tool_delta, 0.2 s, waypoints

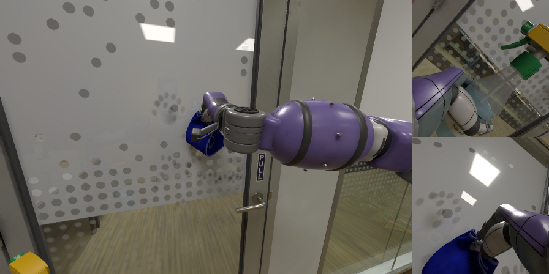R -2 26 455, -22 43 88, -11 -90 41, 0, tips 23 38 124, 22 55 127, 5 46 125, -12 47 122. L -300 443 190, 84 14 53, 53 0 -85, 61, tips 15 -11 124, 20 -88 127, 4 -86 125, -13 -88 121. Base. Head -12 12. Camera 645, 0 21 98, 100 0 0

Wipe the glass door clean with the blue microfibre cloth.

R499508512500500500500t499544472i496466482m500488493r500500500 L501500500500500500485t504451484i500521500m501521495r500509500 B500500500 E500500
